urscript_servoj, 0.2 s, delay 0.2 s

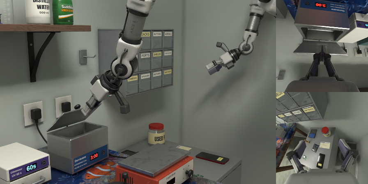R joints 122 34 117 127 -43 13, 587 -302 244, 72 43 -54, 27 -90 -35, 96. L joints 120 45 98 -18 23 -22, 617 521 193, 69 8 -72, -11 99 0, 0. Torso joints 772. Camera -142 1217 447, 61 -77 -19, -79 -62 0
servoj([2.1223, 0.5938, 2.0343, 2.2144, -0.7500, 0.2222]) # right
rq_move(0) # right
servoj([2.0882, 0.7801, 1.7143, -0.3055, 0.3942, -0.3918]) # left
rq_move(255) # left
set_torso([0.772])

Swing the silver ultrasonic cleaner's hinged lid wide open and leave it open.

servoj([2.1231, 0.5935, 2.0358, 2.2155, -0.7503, 0.2206]) # right
servoj([2.0194, 0.6202, 1.5758, -0.2549, 0.5063, -0.1941]) # left
rq_move(254) # left
